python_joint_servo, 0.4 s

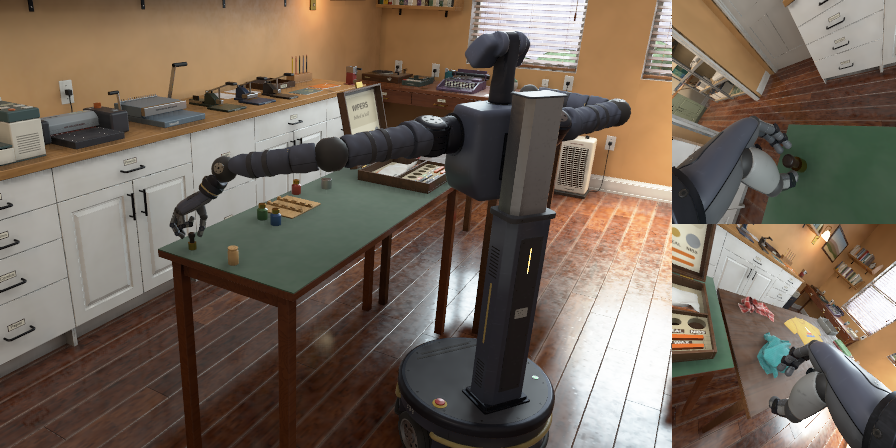R joints 122 84 -115 120 60 -62 52, 520 -398 983, 17 -3 -98, 97 -16 18, 39, tips 15 20 124, 24 74 126, 7 74 125, -10 40 66, -21 39 59. L joints 101 101 -116 50 78 -44 34, 240 900 833, 0 0 -100, -25 -97 0, 34, tips 15 -22 125, 24 -71 126, 6 -71 125, -10 -40 66, -21 -39 60. Torso joints 611. Base. Camera -1413 1160 1510, 85 -37 -37, -39 -92 3
right.servo_j([2.125, 1.472, -2.004, 2.090, 1.055, -1.082, 0.911])
right.gripper.move(0.039)
right.move_thumb(0.015, 0.020, 0.124)
right.move_index(0.024, 0.074, 0.126)
right.move_middle(0.007, 0.074, 0.125)
right.move_ring(-0.010, 0.040, 0.066)
right.move_little(-0.021, 0.039, 0.059)
left.servo_j([1.758, 1.765, -2.019, 0.874, 1.356, -0.773, 0.599])
left.gripper.move(0.034)
left.move_thumb(0.015, -0.022, 0.125)
left.move_index(0.024, -0.071, 0.126)
left.move_middle(0.006, -0.071, 0.125)
left.move_ring(-0.010, -0.040, 0.066)
left.move_little(-0.021, -0.039, 0.060)
torso.move(0.611)
base.move(0.000, 0.000, 0.000)

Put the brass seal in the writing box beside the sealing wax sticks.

right.move_middle(0.006, 0.074, 0.125)
right.move_little(-0.022, 0.039, 0.059)
left.servo_j([1.755, 1.763, -2.032, 0.873, 1.364, -0.762, 0.603])
left.gripper.move(0.031)
left.move_thumb(0.015, -0.025, 0.125)
left.move_index(0.024, -0.068, 0.126)
left.move_middle(0.006, -0.069, 0.125)
base.move(0.000, 0.000, -0.001)
